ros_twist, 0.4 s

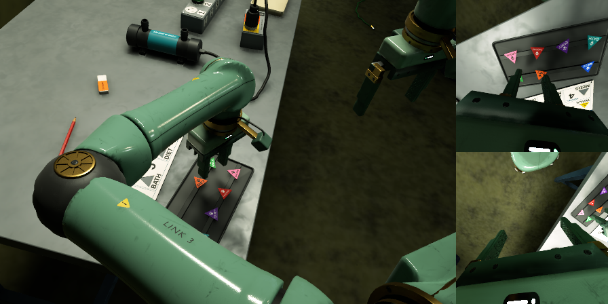R 408 -114 241, 0 0 -100, 0 100 0, 110. L 501 159 59, 1 1 -100, -33 94 0, 41. Camera 92 387 647, 55 -35 -76, -41 -90 12

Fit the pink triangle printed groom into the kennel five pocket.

right_twist: {linear: {x: 0.000, y: 0.000, z: 0.000}, angular: {x: 0.00, y: 0.00, z: 0.00}}
right_gripper: {position: 0.110}
left_twist: {linear: {x: -0.012, y: -0.117, z: -0.029}, angular: {x: 0.01, y: 0.01, z: -0.03}}
left_gripper: {position: 0.041}
